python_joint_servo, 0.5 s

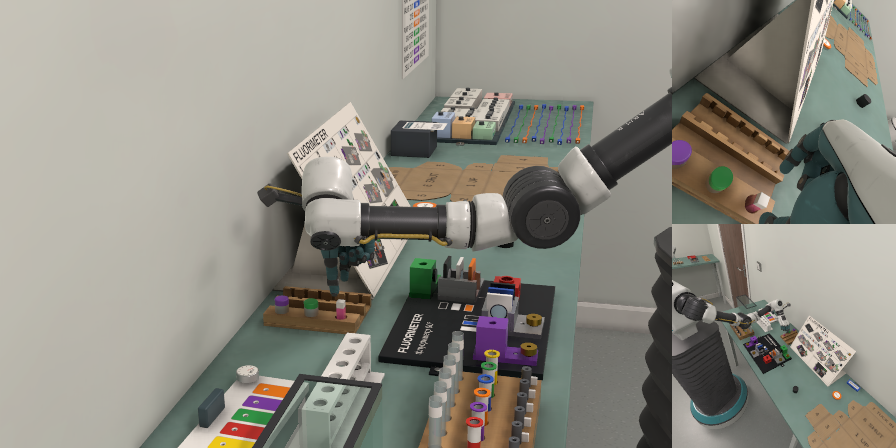R joints 46 6 47 -32 -102 101, 545 -399 75, 0 0 -100, -35 -94 0, 26, tips 15 18 124, 15 75 126, 6 43 74, -10 40 66, -22 39 60. Torso joints 428. Base. Camera 633 985 670, -6 -94 -34, -100 7 -3
arm.servo_j([0.799, 0.111, 0.821, -0.556, -1.773, 1.769])
arm.gripper.move(0.026)
arm.move_thumb(0.015, 0.018, 0.124)
arm.move_index(0.015, 0.075, 0.126)
arm.move_middle(0.006, 0.043, 0.074)
arm.move_ring(-0.010, 0.040, 0.066)
arm.move_little(-0.022, 0.039, 0.060)
torso.move(0.428)
base.move(0.000, 0.000, 0.000)

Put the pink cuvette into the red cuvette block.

arm.servo_j([0.793, 0.106, 0.724, -0.548, -1.693, 1.833])
arm.gripper.move(0.014)
arm.move_thumb(0.015, 0.026, 0.124)
arm.move_index(0.015, 0.064, 0.126)
arm.move_little(-0.021, 0.039, 0.060)
